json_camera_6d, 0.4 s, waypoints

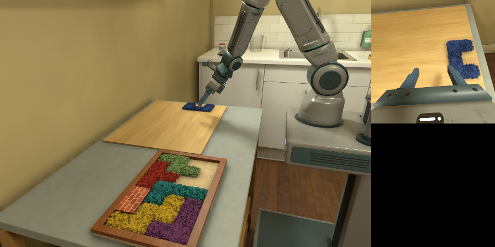R 78 -107 1227, -52 70 49, 30 -38 87, 73. Base. Camera 469, -2 -92 -39
{"arm": {"position": [0.078, -0.107, 1.227], "rotation": [-0.797, -0.603, 0.015, 0.304, -0.380, 0.873], "gripper": 0.073}, "base": [0.000, 0.000, 0.000]}

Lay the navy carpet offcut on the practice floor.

{"arm": {"position": [0.082, -0.125, 1.308], "rotation": [-0.801, -0.598, 0.017, 0.304, -0.382, 0.873], "gripper": 0.073}, "base": [0.000, 0.000, 0.000]}
